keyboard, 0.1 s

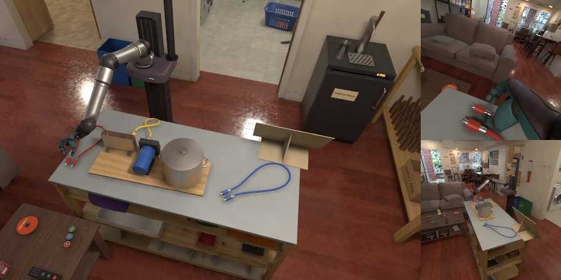R -755 1260 994, -17 92 -34, -96 -7 28, 29, tips 15 25 124, 23 69 125, 6 69 125, -10 40 66, -22 39 60. Base. Camera 1325, 3 75 66, 100 -4 0

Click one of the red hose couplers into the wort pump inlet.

> a4 f8 s4 thumb 0 1 0
